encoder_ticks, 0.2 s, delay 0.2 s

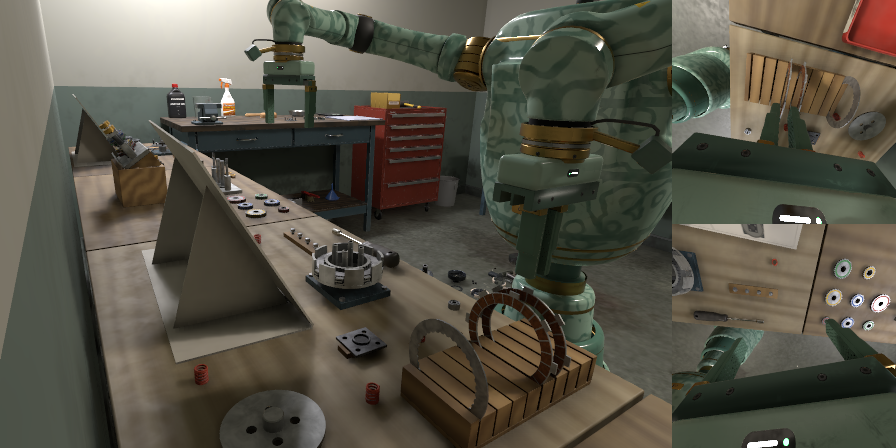R joints 123 58 -112 92 -112 110 -25, 501 -367 261, 0 0 -100, 36 -93 1, 110. L joints 119 45 -125 102 125 -81 -16, 492 258 156, 1 0 -100, 100 1 1, 13. Torso joints 330. Base. Camera 907 526 342, -49 -82 -31, -86 51 2
3451,2708,774,3095,772,3294,1766,110,3403,2560,628,3204,3466,1123,1862,13,330,0,0,2048

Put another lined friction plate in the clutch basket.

3452,2709,774,3096,772,3294,1766,110,3352,2553,627,3190,3417,1164,1861,13,330,0,0,2048
